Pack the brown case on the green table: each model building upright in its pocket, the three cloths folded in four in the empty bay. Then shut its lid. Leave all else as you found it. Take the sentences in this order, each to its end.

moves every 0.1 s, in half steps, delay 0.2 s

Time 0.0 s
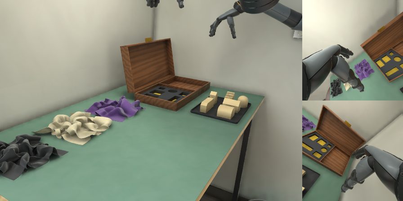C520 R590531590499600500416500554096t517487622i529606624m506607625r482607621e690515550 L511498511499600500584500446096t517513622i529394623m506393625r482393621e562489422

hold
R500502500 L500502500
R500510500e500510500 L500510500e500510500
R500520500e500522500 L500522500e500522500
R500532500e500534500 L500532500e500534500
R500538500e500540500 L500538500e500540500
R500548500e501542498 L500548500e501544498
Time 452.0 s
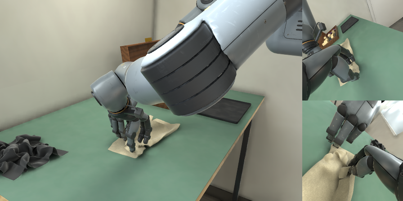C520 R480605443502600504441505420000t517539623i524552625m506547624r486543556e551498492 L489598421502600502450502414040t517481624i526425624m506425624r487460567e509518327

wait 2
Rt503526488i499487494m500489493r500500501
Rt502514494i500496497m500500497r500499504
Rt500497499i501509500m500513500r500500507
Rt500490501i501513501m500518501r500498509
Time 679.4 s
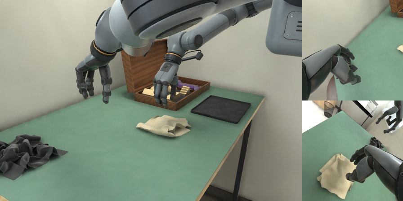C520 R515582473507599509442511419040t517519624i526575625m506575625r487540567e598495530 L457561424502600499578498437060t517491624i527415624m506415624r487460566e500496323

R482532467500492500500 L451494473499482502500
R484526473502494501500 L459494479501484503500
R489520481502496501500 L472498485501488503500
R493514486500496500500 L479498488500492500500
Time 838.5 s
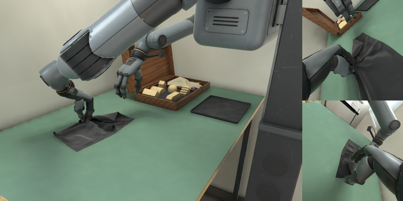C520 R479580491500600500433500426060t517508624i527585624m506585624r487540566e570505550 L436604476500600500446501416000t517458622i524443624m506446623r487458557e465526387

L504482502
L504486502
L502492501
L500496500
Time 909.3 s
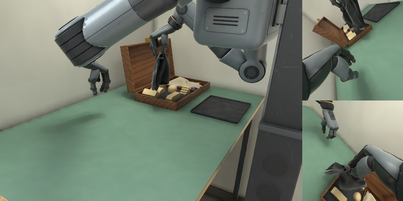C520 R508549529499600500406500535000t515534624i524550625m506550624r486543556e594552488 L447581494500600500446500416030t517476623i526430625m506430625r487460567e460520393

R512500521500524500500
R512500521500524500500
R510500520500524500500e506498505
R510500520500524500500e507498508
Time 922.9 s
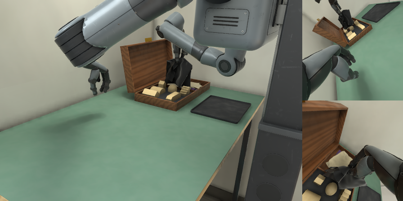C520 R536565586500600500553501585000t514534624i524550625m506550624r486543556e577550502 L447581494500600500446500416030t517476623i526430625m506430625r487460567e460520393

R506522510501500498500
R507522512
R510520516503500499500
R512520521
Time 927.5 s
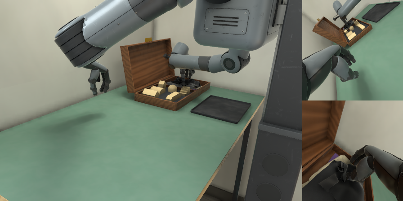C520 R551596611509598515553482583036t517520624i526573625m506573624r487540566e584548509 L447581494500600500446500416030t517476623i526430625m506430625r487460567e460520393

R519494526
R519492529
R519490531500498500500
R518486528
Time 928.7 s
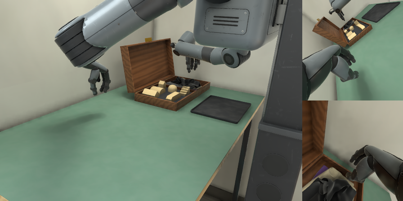C520 R559584621506599509553489584036t517520624i526573625m506573624r487540566e586544516 L447581494500600500446500416030t517476623i526430625m506430625r487460567e460520393

R503480470495500502500
R504482469495500502500
R504482469494500504500
R504482469
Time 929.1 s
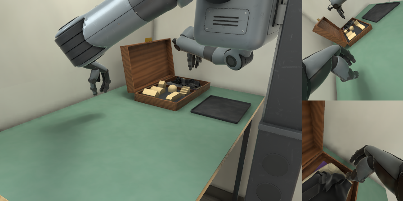C520 R560580614503600505553494585036t517520624i526573625m506573624r487540566e588546513 L447581494500600500446500416030t517476623i526430625m506430625r487460567e460520393

R505484471495500502500
R503484475495500502500
R503488479
R502492486497500501500
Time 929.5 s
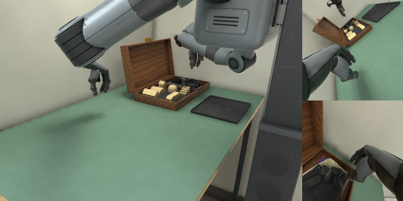C520 R561576608501600502553498585036t517520624i526573625m506573624r487540566e589547509 L447581494500600500446500416030t517476623i526430625m506430625r487460567e460520393

R501494489497500501500
hold
hold
hold
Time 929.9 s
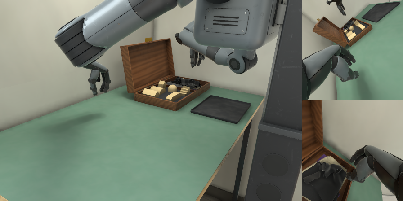C520 R561574605500600500553500585036t517520624i526573625m506573624r487540566e590548507 L447581494500600500446500416030t517476623i526430625m506430625r487460567e460520393

R496502500502498501500e508498502
R492504498503496499500
R488508497506494496500
R484512497509492495500
R480514495511488496500
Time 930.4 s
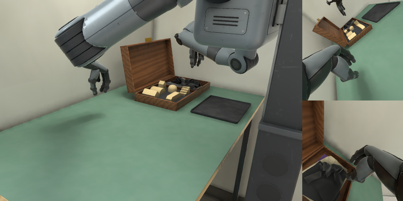C520 R560575605500600501552499586036t517520624i526573625m506573624r487540566e591548507 L447581494500600500446500416030t517476623i526430625m506430625r487460567e460520393

R478514494511486496500
R477516493513488495500
R478518496513488495500
R478516496511486496500
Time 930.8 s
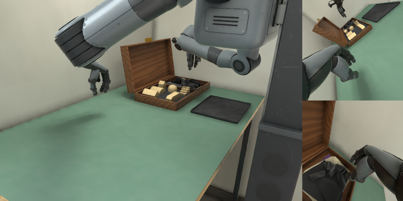C520 R556577604503600509544491589036t517520624i526573625m506573624r487540566e593548504 L447581494500600500446500416030t517476623i526430625m506430625r487460567e460520393

R476516495511486496500
R477518493513488495500
R477518493513488495500
R477516493511486494500
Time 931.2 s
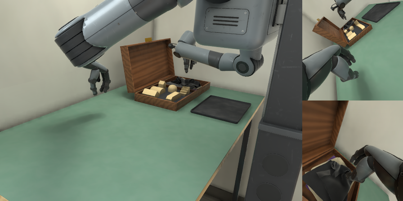C520 R551581603506598518535481592036t517520624i526573625m506573624r487540566e595549502 L447581494500600500446500416030t517476623i526430625m506430625r487460567e460520393

R479520497511486496500
R485530499508492497500
R490538502504496500500
R494540504
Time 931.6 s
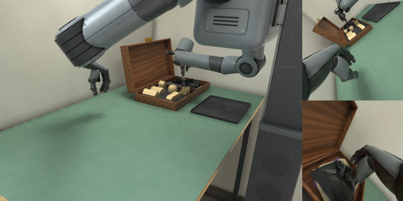C520 R546585603508596528525471592036t517520624i526573625m506573624r487540566e596549500 L447581494500600500446500416030t517476623i526430625m506430625r487460567e460520393

R496538505
R498530504
R499522502
hold
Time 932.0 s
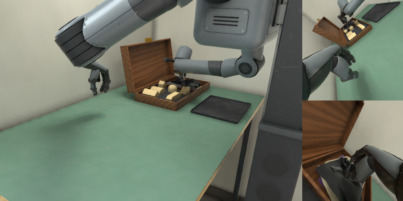C520 R544593604507595530524469592036t517520624i526573625m506573624r487540566e595549500 L447581494500600500446500416030t517476623i526430625m506430625r487460567e460520393

R500502500
hold
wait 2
R500500504
R501500507
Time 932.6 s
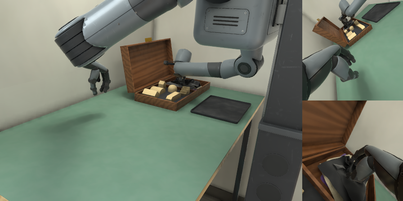C520 R544596604507595530524469592036t517520624i526573625m506573624r487540566e594549500 L447581494500600500446500416030t517476623i526430625m506430625r487460567e460520393

R503498512
R504498515
R505498518
R507498523
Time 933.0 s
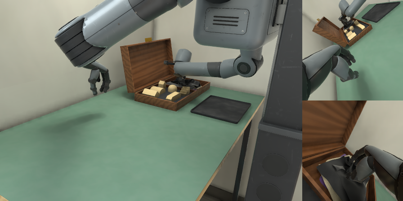C520 R545596605507595530524469592036t517520624i526573625m506573624r487540566e594549501 L447581494500600500446500416030t517476623i526430625m506430625r487460567e460520393

R508498526
R506498525
R506498525e499492522
R506496525e501492522
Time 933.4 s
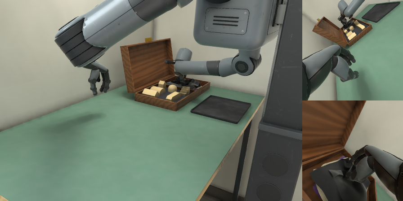C520 R546596610507595530524470592036t517520624i526573625m506573624r487540566e593548504 L447581494500600500446500416030t517476623i526430625m506430625r487460567e460520393

R506496525
R504494524
R505492527
R505492527
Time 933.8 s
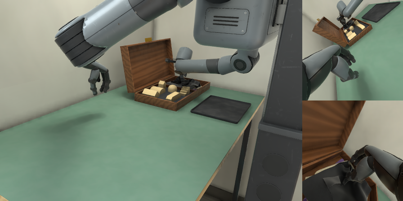C520 R547595616507595530523470592036t517520624i526573625m506573624r487540566e593547508 L447581494500600500446500416030t517476623i526430625m506430625r487460567e460520393

R506492525
R506492525
R506492525
R504492524
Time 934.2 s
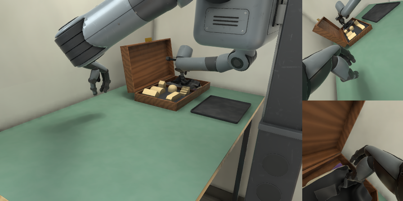C520 R548594621507595530523470592036t517520624i526573625m506573624r487540566e591546512 L447581494500600500446500416030t517476623i526430625m506430625r487460567e460520393

R504492524
R504490524
R504490524
R505490522
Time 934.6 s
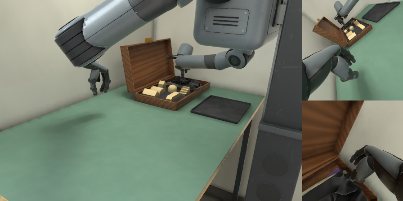C520 R549593627507595529523470592036t517520624i526573625m506573624r487540566e590544516 L447581494500600500446500416030t517476623i526430625m506430625r487460567e460520393

R504492520
R501494516
R501496512
R503498508
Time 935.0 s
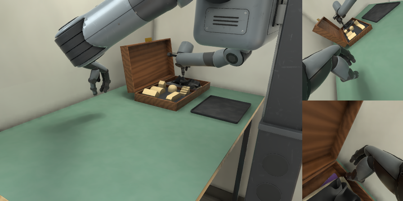C520 R550591632507595529523470592036t517520624i526573625m506573624r487540566e588542519 L447581494500600500446500416030t517476623i526430625m506430625r487460567e460520393

hold
hold
R500498500
hold
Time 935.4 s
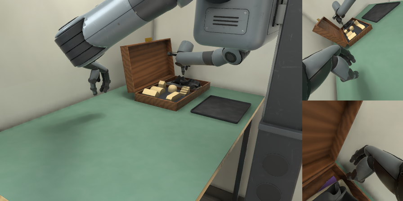C520 R550590634507595529523470592036t517520624i526573625m506573624r487540566e587541520 L447581494500600500446500416030t517476623i526430625m506430625r487460567e460520393

R500498500
R501490498
R502482496
R503470493
R505462489500502500500
R509466480496506500500
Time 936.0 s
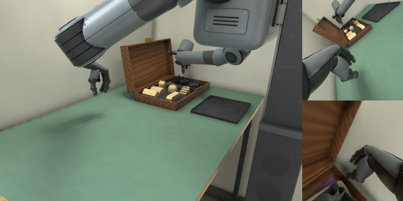C520 R550588633507595530523470592036t517520624i526573625m506573624r487540566e588542520 L447581494500600500446500416030t517476623i526430625m506430625r487460567e460520393

R511472472492508503500
R512482466489510506500
R512488461487514505500
R512488461487514505500
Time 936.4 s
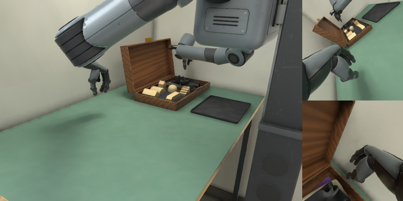C520 R552581629507596527527472592036t517520624i526573625m506573624r487540566e590543518 L447581494500600500446500416030t517476623i526430625m506430625r487460567e460520393

R512488459487514505500e506506487
R514488460487514505500
R514488460487514505500
R514490460487514505500
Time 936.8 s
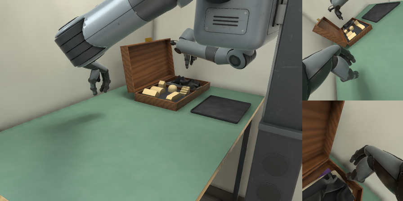C520 R555578620505598517537482591036t517520624i526573625m506573624r487540566e591545514 L447581494500600500446500416030t517476623i526430625m506430625r487460567e460520393

R513490462487514505500
R513490464487512505500
R511490468488512503500
R507492475490510502500
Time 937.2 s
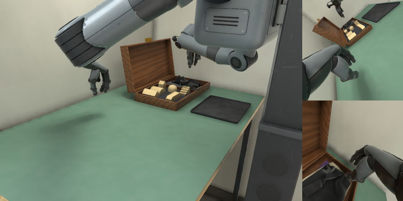C520 R558576611502600507547493588036t517520624i526573625m506573624r487540566e591546511 L447581494500600500446500416030t517476623i526430625m506430625r487460567e460520393

R503496484495506502500
R503498493497502501500
hold
hold
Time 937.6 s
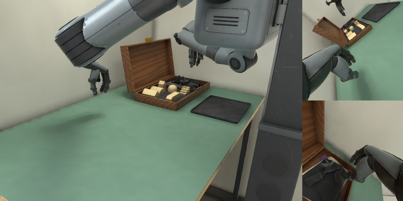C520 R560574606500600500553500585036t517520624i526573625m506573624r487540566e590547509 L447581494500600500446500416030t517476623i526430625m506430625r487460567e460520393

hold
R496500498503498499500
R495504496503496499500
R494508495505492498500
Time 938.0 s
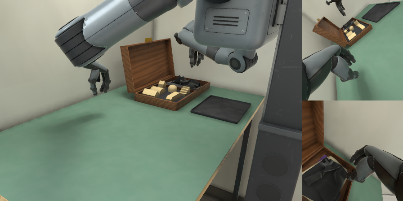C520 R560574605500600500553500585036t517520624i526573625m506573624r487540566e591547509 L447581494500600500446500416030t517476623i526430625m506430625r487460567e460520393

R490510493505490498500
R486512491508488497500
R486514491511486496500
R485516489511484496500
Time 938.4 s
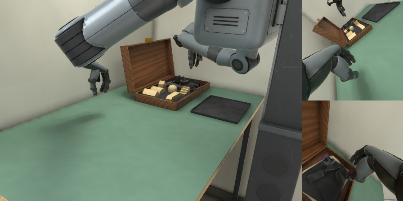C520 R558576604501600504548496588036t517520624i526573625m506573624r487540566e592548506 L447581494500600500446500416030t517476623i526430625m506430625r487460567e460520393

R485516489510484498500
R487516490511484496500
R486516491511486496500
R485516491511486496500
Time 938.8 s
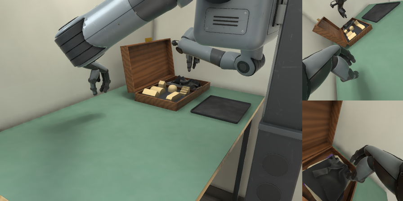C520 R555579603503599512537487592036t517520624i526573625m506573624r487540566e596549502 L447581494500600500446500416030t517476623i526430625m506430625r487460567e460520393

R485516489510484498500
R487516490510484498500
R487516490511484496500
R487516490511484496500
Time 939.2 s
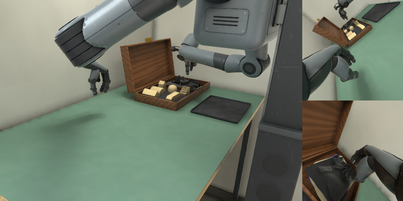C520 R552582601504598520526479594036t517520624i526573625m506573624r487540566e599549498 L447581494500600500446500416030t517476623i526430625m506430625r487460567e460520393

R486518491510486498500e521496492
R487526494508488497500
R488532497505492498500
R493536501
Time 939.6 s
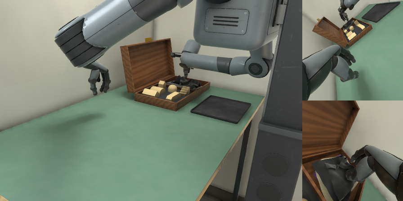C520 R549586599504596528515471595036t517520624i526573625m506573624r487540566e603548496 L447581494500600500446500416030t517476623i526430625m506430625r487460567e460520393

R494536504
R495528502
R496518500
R497510501
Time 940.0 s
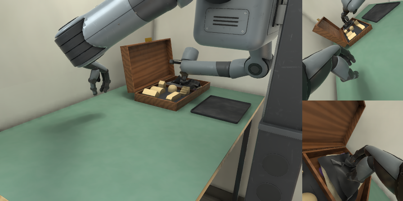C520 R547594600504595530512470595036t517520624i526573625m506573624r487540566e603549496 L447581494500600500446500416030t517476623i526430625m506430625r487460567e460520393

hold
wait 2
R500500500
R496500503
R493500506
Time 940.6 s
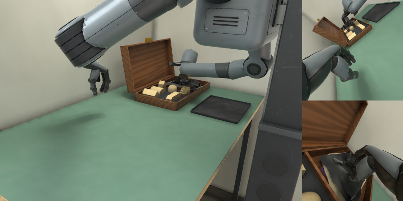C520 R547596600504595530512470594036t517520624i526573625m506573624r487540566e602549496 L447581494500600500446500416030t517476623i526430625m506430625r487460567e460520393

R491502505
R491502505
R490502506
R490502506
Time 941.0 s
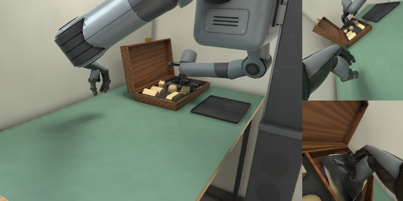C520 R545596601504595530512470595036t517520624i526573625m506573624r487540566e601549497 L447581494500600500446500416030t517476623i526430625m506430625r487460567e460520393

R490502506
R492502507
R492500507
R491500505
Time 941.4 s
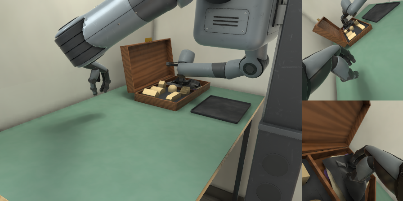C520 R543597602504595530512470595036t517520624i526573625m506573624r487540566e598549498 L447581494500600500446500416030t517476623i526430625m506430625r487460567e460520393

R491502505
R490502506
R490502506
R490502506
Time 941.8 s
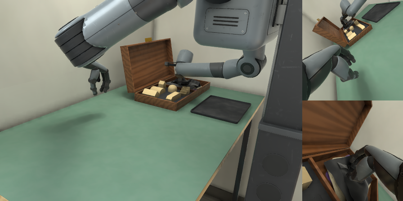C520 R541597603504595530512470595036t517520624i526573625m506573624r487540566e597549500 L447581494500600500446500416030t517476623i526430625m506430625r487460567e460520393

R492502507
R492500507
R490500506502500501500
R491500505
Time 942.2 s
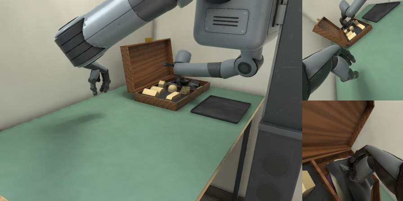C520 R539598605504595530512470595036t517520624i526573625m506573624r487540566e594549501 L447581494500600500446500416030t517476623i526430625m506430625r487460567e460520393

R491500505
R490500506
R490500506
R492500507
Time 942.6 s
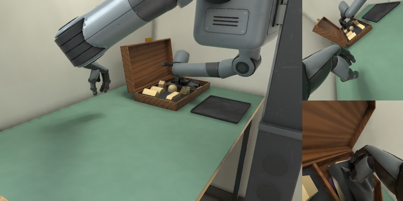C520 R537598606504595531512469594036t517520624i526573625m506573624r487540566e593549502 L447581494500600500446500416030t517476623i526430625m506430625r487460567e460520393

R492500507
R490500506
R490500506
R490498506
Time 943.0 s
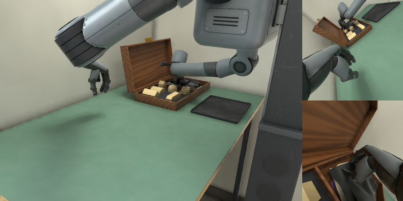C520 R535598608504595531512469594036t517520624i526573625m506573624r487540566e591549504 L447581494500600500446500416030t517476623i526430625m506430625r487460567e460520393

R490498506
R490500506
R491500505
R491500505
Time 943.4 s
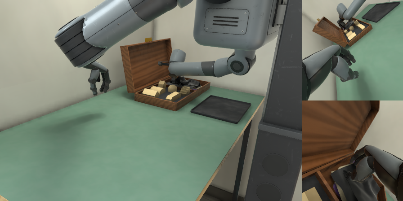C520 R533598609504595531512469594036t517520624i526573625m506573624r487540566e588549505 L447581494500600500446500416030t517476623i526430625m506430625r487460567e460520393

R490500506
R490500506
R491500505
R491500505
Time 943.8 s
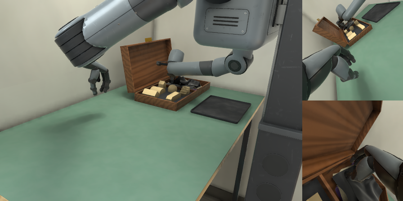C520 R531598610504595531512469594036t517520624i526573625m506573624r487540566e586548507 L447581494500600500446500416030t517476623i526430625m506430625r487460567e460520393

R490500506
R490498506
R490498506
R491500505
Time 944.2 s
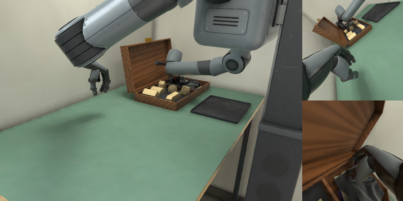C520 R529598612504595530512469594036t517520624i526573625m506573624r487540566e584548508 L447581494500600500446500416030t517476623i526430625m506430625r487460567e460520393

R491500505
R491500505
R491500505
R489500504
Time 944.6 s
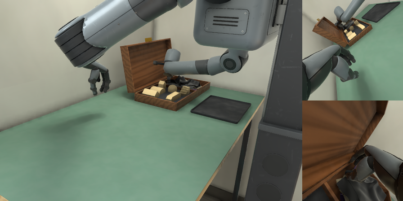C520 R527598613504595530512469594036t517520624i526573625m506573624r487540566e582548510 L447581494500600500446500416030t517476623i526430625m506430625r487460567e460520393

R499500497i500503500
Ri500504501
Ri500502500
hold
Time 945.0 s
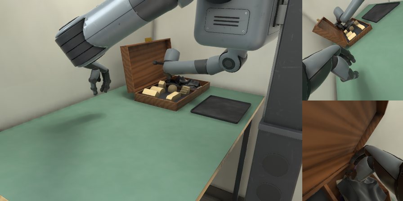C520 R526598613504595531512469594036t517520624i526572624m506573624r487540566e582547510 L448581494500600500446500416030t517476623i526430625m506430625r487460567e460520393

Ri500499500
hold
R503496499
R503490499
